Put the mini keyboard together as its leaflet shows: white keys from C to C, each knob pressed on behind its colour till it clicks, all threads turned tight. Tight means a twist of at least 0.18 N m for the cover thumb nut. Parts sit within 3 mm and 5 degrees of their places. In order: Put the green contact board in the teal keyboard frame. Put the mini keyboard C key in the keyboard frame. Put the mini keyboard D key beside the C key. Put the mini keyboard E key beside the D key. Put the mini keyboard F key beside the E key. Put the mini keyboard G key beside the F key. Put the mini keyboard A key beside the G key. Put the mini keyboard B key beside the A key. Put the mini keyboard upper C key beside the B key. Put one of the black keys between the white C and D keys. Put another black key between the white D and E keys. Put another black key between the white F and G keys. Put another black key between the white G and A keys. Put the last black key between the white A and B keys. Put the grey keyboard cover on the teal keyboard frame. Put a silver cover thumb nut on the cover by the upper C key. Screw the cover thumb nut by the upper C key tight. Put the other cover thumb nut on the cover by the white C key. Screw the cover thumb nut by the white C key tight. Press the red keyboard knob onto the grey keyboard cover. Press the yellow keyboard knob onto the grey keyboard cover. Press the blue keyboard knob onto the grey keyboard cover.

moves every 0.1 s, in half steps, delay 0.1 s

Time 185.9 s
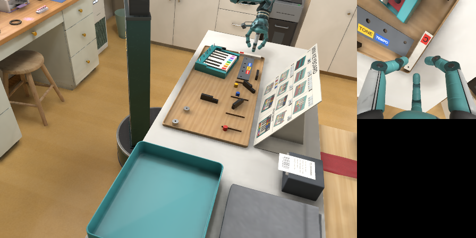C541 R615682617499600500530501596043t500470653i526515653m474515653e559607616

R497516503494500499500
R497534503492500499500
R498540501493502498500
R500536500
R500528500500500500500
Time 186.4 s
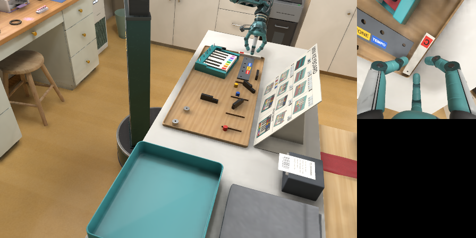C541 R614689617500600495530505595043t500470653i526515653m474515653e563604619

R500518500
R500508500
hold
hold
Rt500503500i497498500m503498500
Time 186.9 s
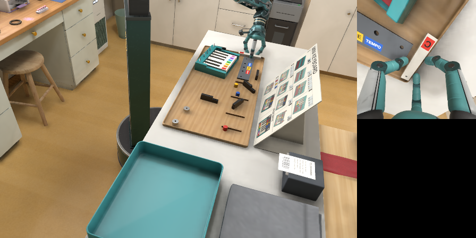C541 R614692617500600495530505595043t500470653i526515653m474515653e565601620

Rt500505500i495497500m505497500
Rt500506500
Rt500506500i499499500m505497500
Rt500502499i497498499m502499499
Rt500506498i492495497m507496497
Rt500511495i485491493m514492493
Rt500517493i478488489m521488489
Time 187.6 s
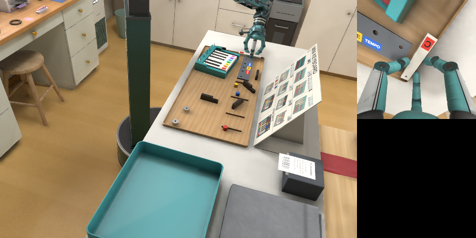C541 R614692618500600495530504595036t500474653i523513653m477513653e565602620

Rt500518492i479488489m521488489
Ri481489490m518489490
R498502494i483490491m517490491
Ri484490491m516490491
Ri484489491m516490491
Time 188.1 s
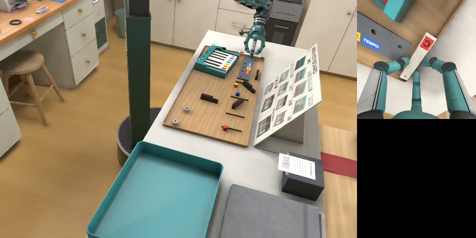C541 R614692618501600496530504595031t500473653i519511652m481511652e565601620

Ri482489490m518490490
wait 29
Rm517489490
Rm517489490
Rm517489490
Rm517489490
Rm517489490
Rm517489490
Rm517489490
Rm517489490
Rm517489490
Rm517489490
Rm517489490
Rm517489490
Rm517489490
Rm517489490
Rm517489490
Rm517489490
R498492494m517489490
R498476494i483489490m517489490
R497462493i484490490
R497462497i489494493m510494494
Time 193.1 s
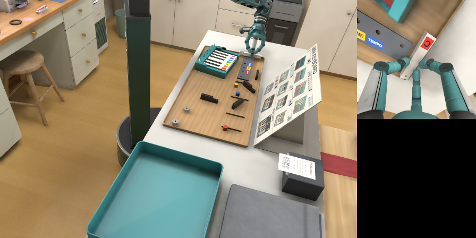C541 R614688617500600495530505595019t500475652i512507649m488507649e561605618

R499474498
R500488500
hold
hold
hold
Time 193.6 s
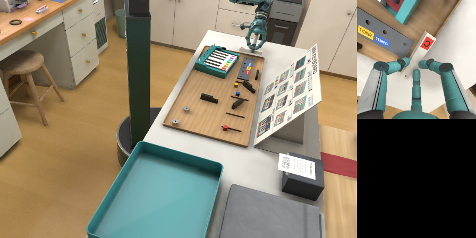C541 R614684617500600495530505595019t500475652i512507649m488507649e559607618

R500494500
R500482500e501482502
R500466500e501464502
R500458500e500456500
R498462501e501456502
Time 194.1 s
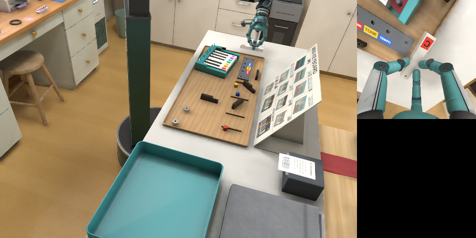C541 R614677617500600495530505595019t500475652i512507649m488507649e559601618

R500474500e501468502
R500488500
hold
R500500500
hold
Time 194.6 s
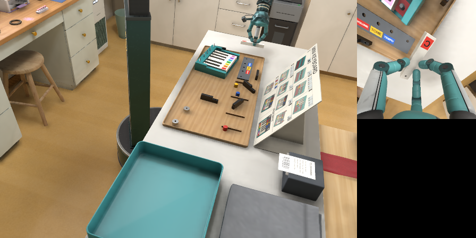C541 R614674617500600495530505595019t500475652i512507649m488507649e559597618

hold
R493494498502516493500
R489490496506536485500
R489486493513552474500
R495484494519564466500
R495488494525570464500
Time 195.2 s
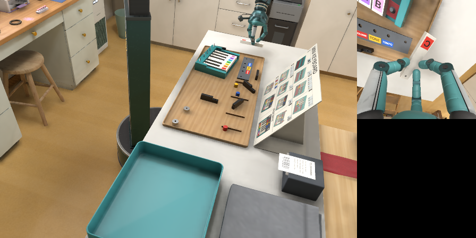C541 R613672617515599500557492582019t500475652i512507649m488507649e550603613

R492494493528572465500
R480502491528576475500
R468508490531578485500
R463506489533578494500
R460500489533580499500
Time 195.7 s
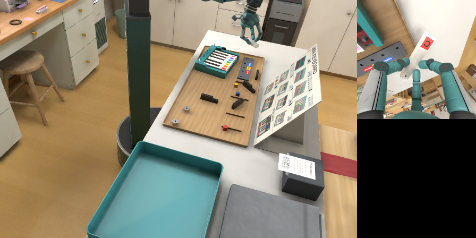C541 R608671615540592504590460519019t500475652i512507649m488507649e534611605

R453494487532580505500
R447492486530580509500
R452496488528578519500
R456502490524576527500
R450508486522576531500
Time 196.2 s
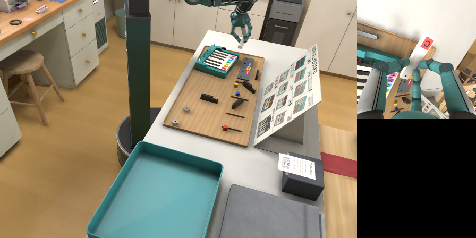C541 R595670611533594501577474442019t500475652i512507649m488507649e523613601

R443510487521578532500
R446510487518580529500
R454510488514580524500
R462510487512582521500
R466510489509582518500
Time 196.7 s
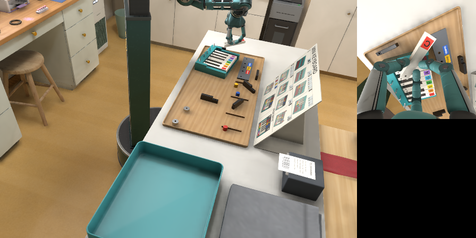C541 R581673608507600503517502402019t500475652i512507649m488507649e513614601

R467510491507576512500
R471510493503568507500
R479520494500548503500
R487528497500526500500
R494520499500510500500
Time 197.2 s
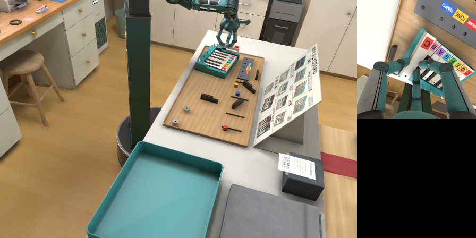C541 R573677606501600506458505409019t500475652i512507649m488507649e502614604

hold
R500502500
hold
R500500500497500500500
R501500502491500502500
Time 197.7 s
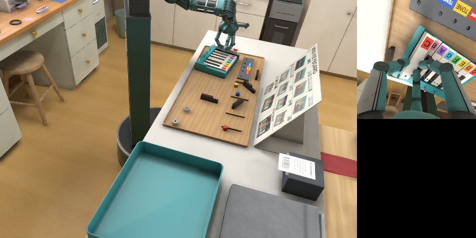C541 R573679606501600505456505410019t500475652i512507649m488507649e501613604

R503502503485500507500
R507502505481500508500
R507502505479500509500
R504504505479500509500
R501504504482498509500
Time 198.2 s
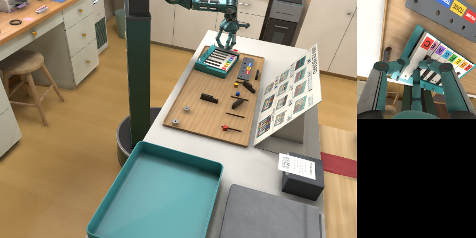C541 R574679606496599491456490411019t500475652i512507649m488507649e503614603

R501506502
R500512500497500500500
R500518500
R498518501500500500500
R500510500
